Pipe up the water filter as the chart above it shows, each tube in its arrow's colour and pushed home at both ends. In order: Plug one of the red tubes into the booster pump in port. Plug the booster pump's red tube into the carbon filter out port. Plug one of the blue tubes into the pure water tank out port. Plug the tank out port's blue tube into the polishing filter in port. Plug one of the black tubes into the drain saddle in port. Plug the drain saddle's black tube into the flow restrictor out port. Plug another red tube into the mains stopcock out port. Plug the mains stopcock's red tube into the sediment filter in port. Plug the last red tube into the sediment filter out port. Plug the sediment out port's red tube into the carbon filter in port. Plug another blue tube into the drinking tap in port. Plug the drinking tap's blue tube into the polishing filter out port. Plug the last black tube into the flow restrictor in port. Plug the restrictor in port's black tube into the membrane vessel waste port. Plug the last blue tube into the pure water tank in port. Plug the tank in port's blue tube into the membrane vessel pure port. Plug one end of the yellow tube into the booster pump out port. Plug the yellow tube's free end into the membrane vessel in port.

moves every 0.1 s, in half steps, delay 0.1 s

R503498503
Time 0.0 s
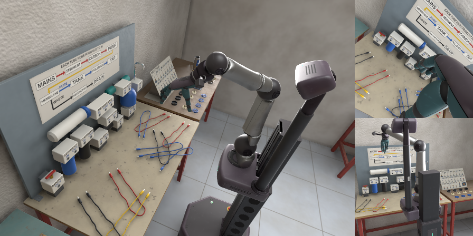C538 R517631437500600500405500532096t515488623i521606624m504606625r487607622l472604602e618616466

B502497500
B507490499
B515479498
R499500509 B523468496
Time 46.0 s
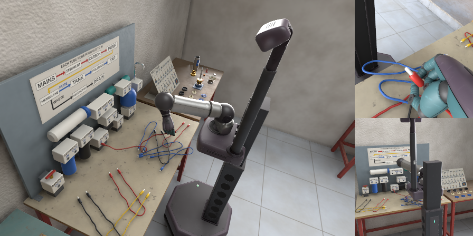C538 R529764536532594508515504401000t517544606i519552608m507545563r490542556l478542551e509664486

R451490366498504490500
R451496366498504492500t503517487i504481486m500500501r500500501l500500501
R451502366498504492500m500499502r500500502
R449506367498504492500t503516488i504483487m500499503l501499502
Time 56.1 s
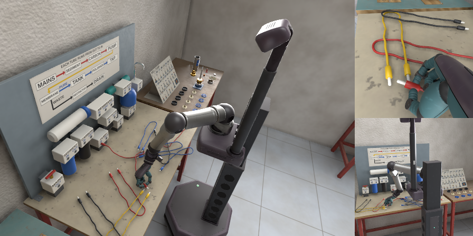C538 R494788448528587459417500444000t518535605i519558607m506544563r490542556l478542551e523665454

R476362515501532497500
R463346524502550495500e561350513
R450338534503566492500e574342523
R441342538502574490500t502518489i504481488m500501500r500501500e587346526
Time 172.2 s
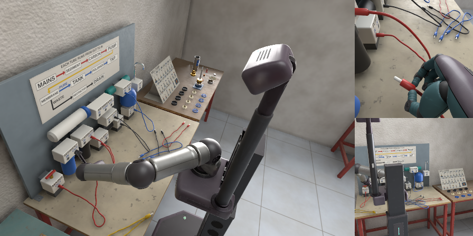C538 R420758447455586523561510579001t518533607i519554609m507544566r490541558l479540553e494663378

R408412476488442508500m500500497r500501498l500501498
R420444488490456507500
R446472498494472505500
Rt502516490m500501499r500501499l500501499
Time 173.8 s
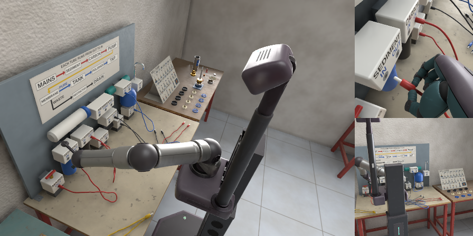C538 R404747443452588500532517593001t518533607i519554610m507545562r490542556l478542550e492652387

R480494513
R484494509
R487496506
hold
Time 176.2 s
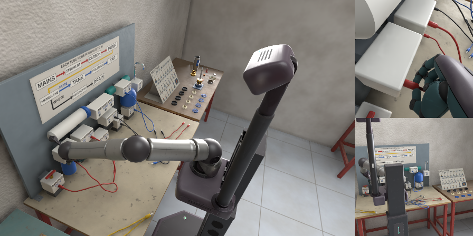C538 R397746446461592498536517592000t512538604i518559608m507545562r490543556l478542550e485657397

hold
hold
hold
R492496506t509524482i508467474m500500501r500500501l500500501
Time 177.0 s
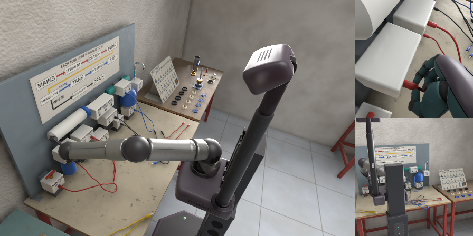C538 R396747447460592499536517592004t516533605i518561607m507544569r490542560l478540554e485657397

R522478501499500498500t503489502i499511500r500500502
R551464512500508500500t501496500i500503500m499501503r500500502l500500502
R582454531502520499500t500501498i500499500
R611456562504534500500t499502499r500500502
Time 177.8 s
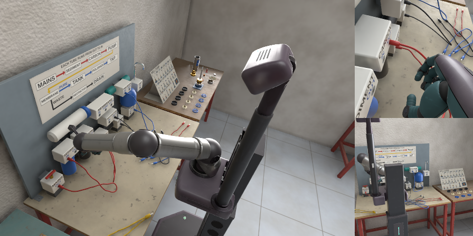C538 R421737462461591512560515579016t517525606i517569608m506544574r490541565l479539559e493644393

R640480621506556499500
R639480624506556499500
R639482624507556497500
R637484625507556497500
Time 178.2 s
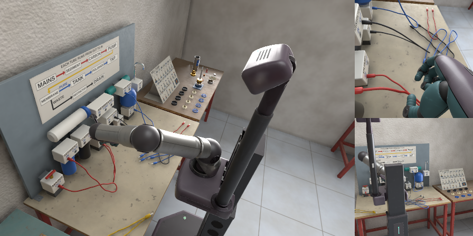C538 R442734481467591525580513559015t517525606i517569608m506544574r490540566l479540559e493640396

R635486626507556497500
R634486628505554498500
R634488628505554498500
R634488628505554498500
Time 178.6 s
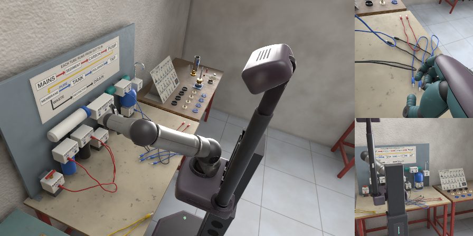C538 R462732501477590536594510534015t517525606i517569608m506544574r490540566l479540559e489641405

R634490628505556496500
R634490628506556495500
R633492631506556495500
R633492631505556496500
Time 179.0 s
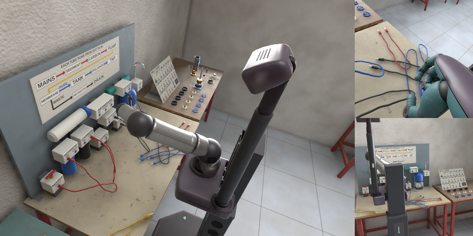C538 R483731520491590544600507506015t517525606i517569608m506544574r490540566l479540559e484644419

R631494632505556496500
R633494631504556494500
R633496631504558494500
R631498632504558494500
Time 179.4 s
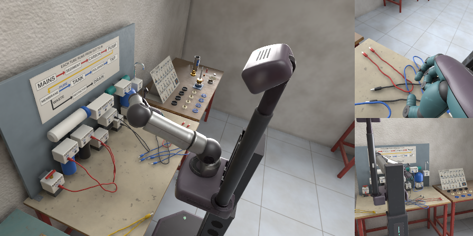C538 R503730540507589546597505476015t517525606i517569608m506544574r490540566l479540559e482650440

R631500632504560494500
R632500634501562493500
R628504629501562493500
R611508610501554493500
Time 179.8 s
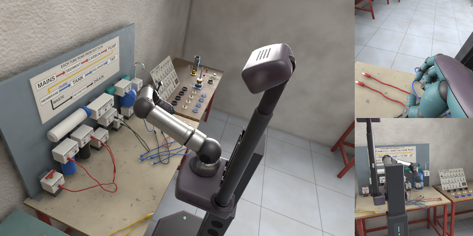C538 R523730560525588542585502447015t517525606i517569608m506544574r490540566l479540559e487660468

R586512584502544495500
R553508551501528497500
hold
R510500507500506500500
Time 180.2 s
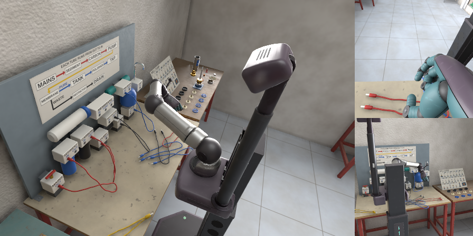C538 R534732571534587536573500431015t517525606i517569608m506544574r490540566l479540559e496667484

hold
hold
hold
B500499500
B500491500
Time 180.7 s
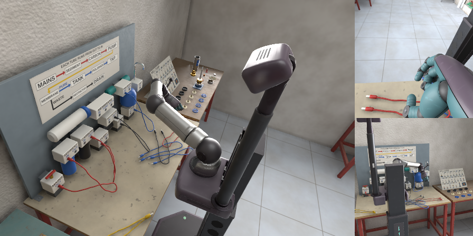C538 R534732571535587536572500431015t517525606i517569608m506544574r490540566l479540559e497667485

B500476499
B500459499
B500448499
B499444499
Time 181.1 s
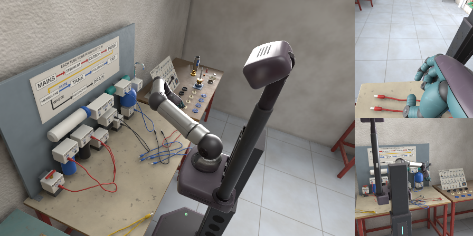C538 R539732584535587536572500431015t517525606i517569608m506544574r490540566l479540559e502668498

B499448498
B500459499
B500475499
R498496492
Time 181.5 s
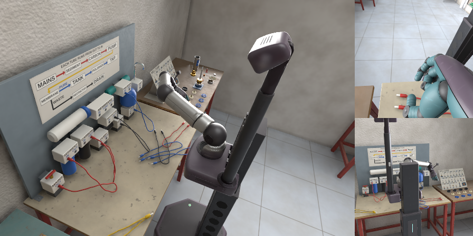C538 R546732602535587535572500430015t517525606i517569608m506544574r490540566l479540559e508667515

hold
hold
hold
hold
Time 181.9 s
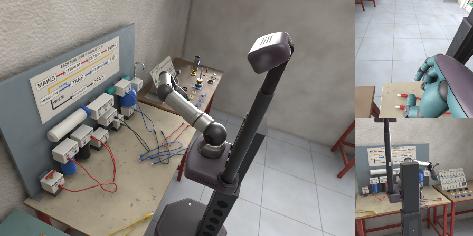C538 R546732600535587536572500430015t517525606i517569608m506544574r490540566l479540559e508667515

hold
hold
hold
R501524497
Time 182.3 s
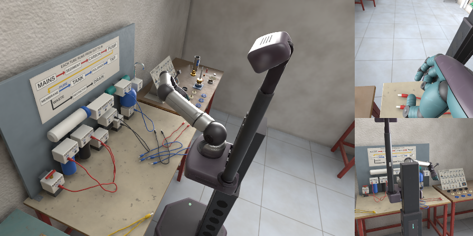C538 R546732601535587535572500430015t517525606i517569608m506544574r490540566l479540559e509667515

R499552498
R499592498
R499620498
R499640498
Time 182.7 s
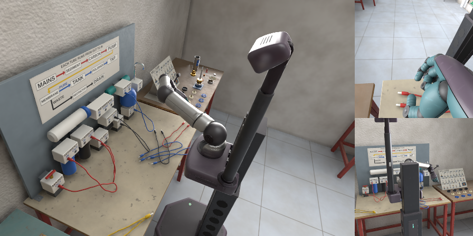C538 R546742601535587535572500430015t517525606i517569608m506544574r490540566l479540559e509673516

R499650498
R499652498
R499650498
R499628498503498501500
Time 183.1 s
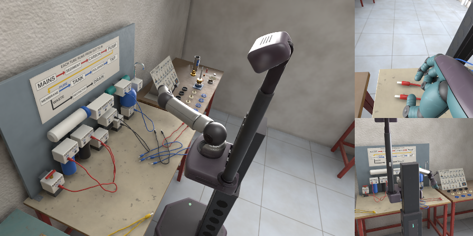C538 R545765601535587535572499430015t517525606i517569608m506544574r490540566l479540559e512687520

R498602496
R501562497
R501532497
hold
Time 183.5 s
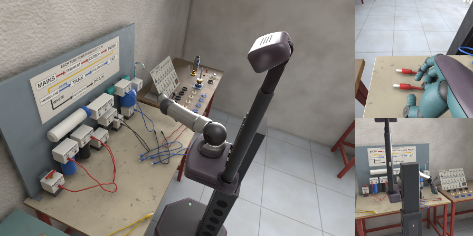C538 R545778601535586537572500431015t517525606i517569608m506544574r490540566l479540559e515696522

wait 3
R501498497
hold
R499498494
hold
R499498494
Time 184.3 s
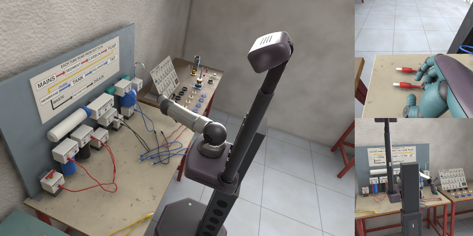C538 R545779601535586537572500431015t517525606i517569608m506544574r490540566l479540559e514696521

hold
hold
hold
R523518498500484500500t500501500
R543536498498470501500t501505498i501495498m500500499r500500499
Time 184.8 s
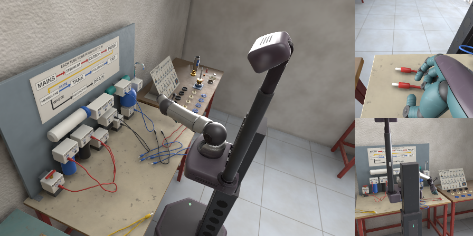C538 R545779601534586537572500431015t517525606i517569608m506544574r490540566l479540559e514696521

R549554497497460499500t500501500i500499500m501500500r501500500
R543558498499460498500t501506498i501494498m500500499r500500499l500500499
R526554499500470500500t500498501i500501501m500500501r500500501l500500501
R514544498t500503499i500495499m500500499r500500499l500500499
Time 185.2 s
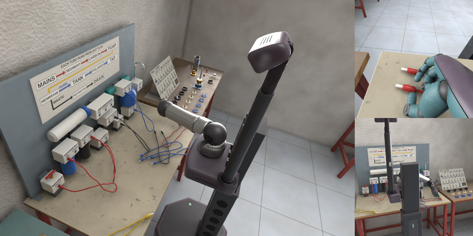C538 R551787601527587542584500446009t517529605i518565607m506544573r490540566l479540559e510698517

R505534498t500497501i500502501m500500501r500500501l500500501
R504524498
R502516499t500498501
R502508499
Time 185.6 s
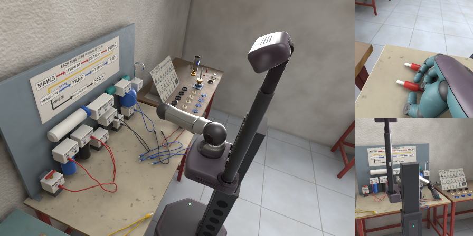C538 R552792601525587543587500450012t517528606i518566607m506543574r490540566l479539560e511701517

hold
hold
Rt500504501i500496501
hold
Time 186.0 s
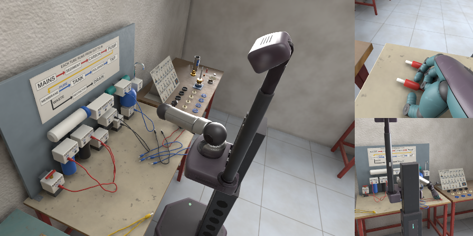C538 R552792601525587543587500450012t518528606i518566607m506543574r490540566l479539560e511701517

Rt500504500i500495500
R502502499500498500500t499503500i500495500
Ri500495500
Rt499502500i500495500
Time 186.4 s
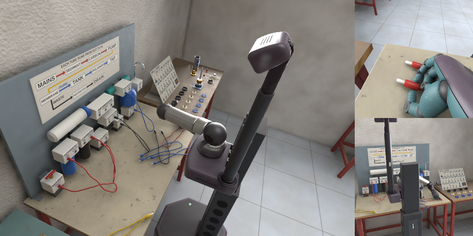C538 R552792601525587543587500450005t518532606i518561608m506543574r490540566l479539560e511701517

R501502497500498500500t500502500i500501500
Rt500504497i501494497r500500499
R501502497500498500500t502518490i504482489m500500497r500500497l500500498
Rt504527480i507473479
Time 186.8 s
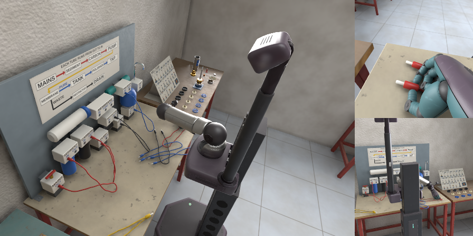C538 R552792601524587543587500451002t518534606i518559607m506543574r490540566l479539560e511701516

R501500497500498500500t504530477i507472476m500500497r500500497l501500497
Rt504531477m500500497r500500497
R501492497500502500500t503527481i506474480m500500497r500500497l501501498
R501482497500504500500t503524483i506475482m500500497r500500497l501501498
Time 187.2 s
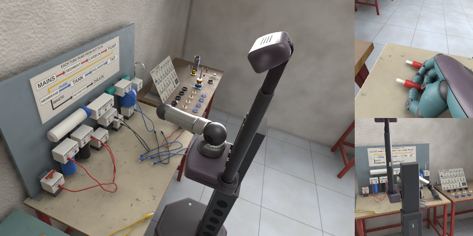C538 R552792601524587543588500452000t518537605i519558607m506543570r490540562l479540556e510701516

R501466497m500500497r500500497l500500498
R498450496t503520486i505478485m500500497l500500498
R488436475500496500500t502517490i504481489m500500497r500501497l500500498e460454465
R476428447500488500500t501513492i503484491m500500497l500501498
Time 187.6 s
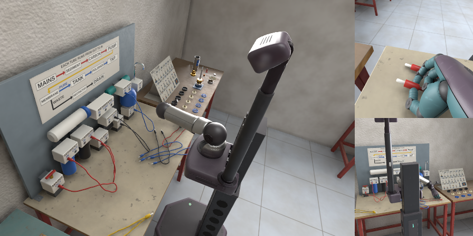C538 R552788601525587543587500451000t518536605i518558607m506544566r490540559l479540554e508696515

R459436406500482500500t501514492m500500497r500501498l500501498
R445448374500478500500
R438464350500476500500m500501499r499501499l500501498
R436476340500476500500
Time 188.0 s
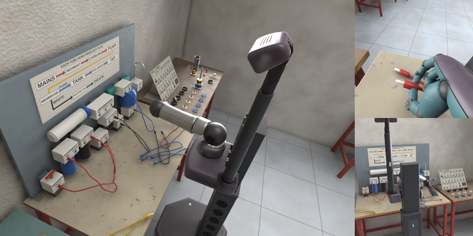C538 R546779588520587545591500459000t518535605i519558608m506544563r490541557l478541552e495686498

R437484338500478500500
R439488337500480500500t502518489i503482488m500501500r500502499
R438490335499482498500t502517490i503483489
R438490335499484498500t502515492i503485491
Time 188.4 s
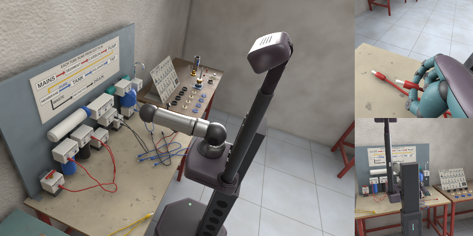C538 R535776563515587547595500470001t518535605i519557607m506545563r490543556l478542550e487678473

R440492334499484498500i503485491
R440494336500486500500
R441494338500486500500
R441496338498486501500e529478337
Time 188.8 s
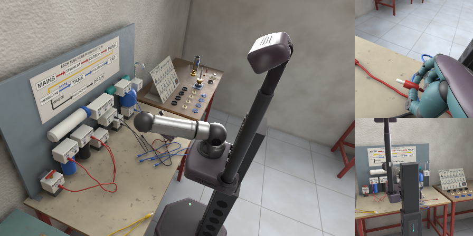C538 R525775539511587549598500478001t518535605i518557607m506545563r490543555l478542550e487673448

R441496338498486501500e543488329
R442496340498486501500e556504329
R451496360500486500500t502517491i504483490e559506350
R462498388500488500500t502520488i504481487e552504388
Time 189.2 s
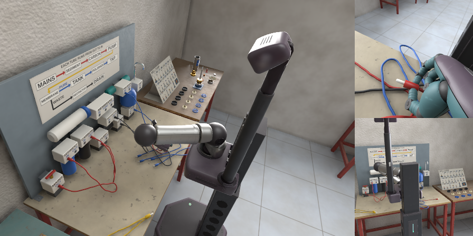C538 R516774514507587549599500485001t518535605i518557607m506545563r490543555l478542550e494672422

R477498429t502523485i505478484e534498434
Re518498468
Rt502519489i504481488m500500499r500500499
Rt502514492i503485491
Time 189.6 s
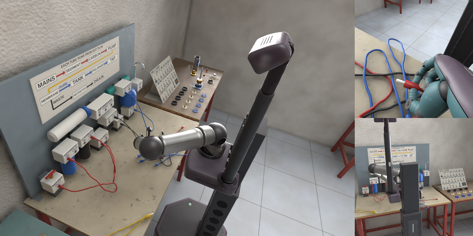C538 R512774503505587550599500490001t518536605i519557607m506545563r490543555l478542550e499672414

hold
hold
hold
hold
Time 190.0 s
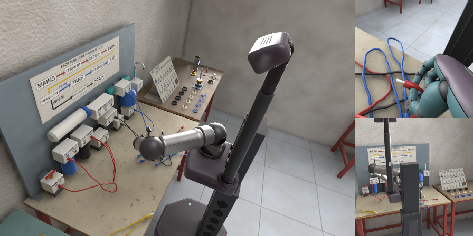C538 R512774502505587550599500490001t518535605i519557607m506545562r490543555l478542550e499672414

R503500503
R502502504
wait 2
R503500503
hold
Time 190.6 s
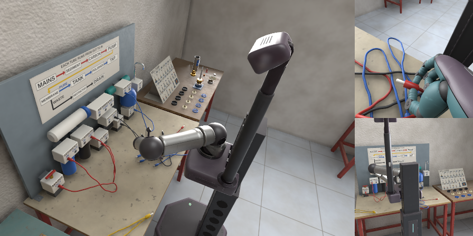C538 R512774503505587550599500490001t518535605i519557607m506545562r490543555l478542550e498673414

hold
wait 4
R499470503500496500500
R497436503500492500500
R493390508500484500500
